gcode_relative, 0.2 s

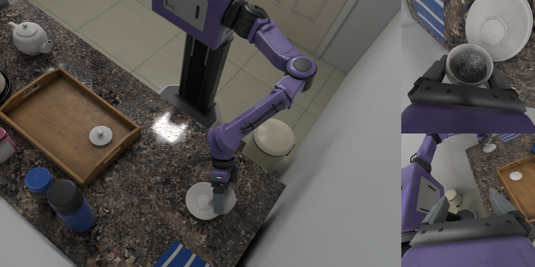R 353 -155 348, 2 84 -54, 98 -11 -14, 94. L 613 545 77, 44 47 -77, -81 -15 -56, 88. Camera 982 571 1029, -47 -20 -86, -59 79 14

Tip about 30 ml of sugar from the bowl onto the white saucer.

T2 G91 G1 X0.0 Y0.0 Z0.0 A0.0 B0.0 C0.0 S77.9
